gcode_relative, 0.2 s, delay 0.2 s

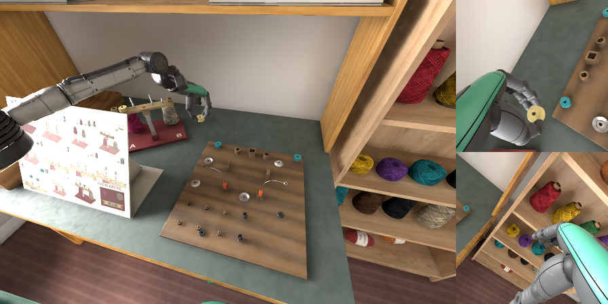R 352 -371 436, 0 0 -100, 100 0 0, 96, tips 15 -12 123, 21 106 124, 4 106 125, -13 107 122, -28 104 102. L 628 232 160, 0 0 -100, -80 60 0, 19, tips 15 -28 124, 24 -62 126, 6 -64 125, -10 -43 56, -22 -42 51. Base. Head 12 39. Camera 126 18 507, 70 17 -70, 21 -98 -2

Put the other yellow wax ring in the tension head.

T2 G91 G1 X7.4 Y23.5 Z11.5 A-0.1 B0.0 C10.7 S4.9
